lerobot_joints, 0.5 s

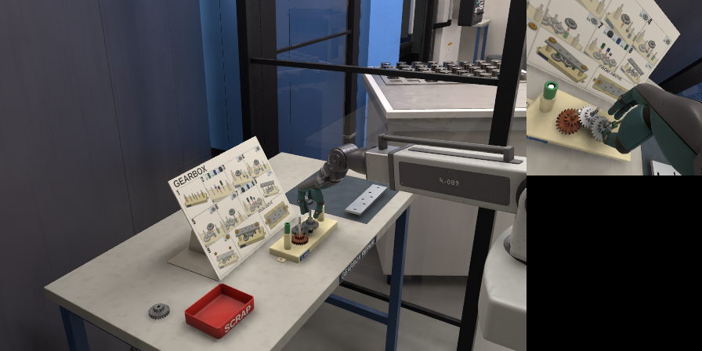R joints 15 82 58 2 -45 -3, 676 -151 94, 0 0 -100, 97 -23 0, 28, tips 15 26 122, 24 69 123, 7 69 123, -9 31 78, -18 32 70. Torso joints 711. Base. Camera 22 999 778, 53 -75 -39, -82 -57 -3
{"j1.pos": 15.3, "j2.pos": 81.7, "j3.pos": 58.4, "j4.pos": 2.0, "j5.pos": -44.6, "j6.pos": -3.0, "grip.pos": 30, "thumb_x.pos": 14.8, "thumb_y.pos": 26.3, "thumb_z.pos": 122.1, "index_x.pos": 23.5, "index_y.pos": 68.8, "index_z.pos": 122.7, "middle_x.pos": 6.5, "middle_y.pos": 69.1, "middle_z.pos": 122.7, "ring_x.pos": -8.9, "ring_y.pos": 31.5, "ring_z.pos": 78.0, "little_x.pos": -18.3, "little_y.pos": 32.5, "little_z.pos": 70.0, "t1.pos": 711.3, "forward.pos": 0.0, "left.pos": 0.0, "turn_left.pos": 0.0}

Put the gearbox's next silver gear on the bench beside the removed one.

{"j1.pos": 15.4, "j2.pos": 81.8, "j3.pos": 59.5, "j4.pos": 2.1, "j5.pos": -44.7, "j6.pos": -3.2, "grip.pos": 30, "thumb_x.pos": 14.9, "thumb_y.pos": 26.1, "thumb_z.pos": 122.1, "index_x.pos": 23.5, "index_y.pos": 68.7, "index_z.pos": 122.7, "middle_x.pos": 6.5, "middle_y.pos": 68.8, "middle_z.pos": 122.6, "ring_x.pos": -9.1, "ring_y.pos": 31.4, "ring_z.pos": 77.3, "little_x.pos": -17.8, "little_y.pos": 32.7, "little_z.pos": 70.7, "t1.pos": 711.3, "forward.pos": 0.0, "left.pos": 0.0, "turn_left.pos": 0.0}
